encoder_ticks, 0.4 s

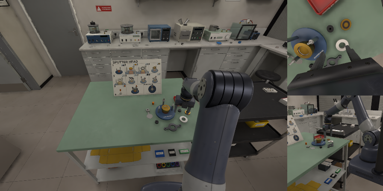R joints 9 38 78 0 64 2, 546 -74 74, 0 0 -100, -19 -98 0, 69. Torso joints 474. Base. Head 3 40. Camera 26 157 649, 76 3 -65, 4 -100 0
2147,2485,2934,2048,2771,2070,69,474,0,0,2048,2076,2507

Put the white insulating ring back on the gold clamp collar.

2185,2513,2979,2050,2699,1961,69,474,0,0,2048,2076,2507
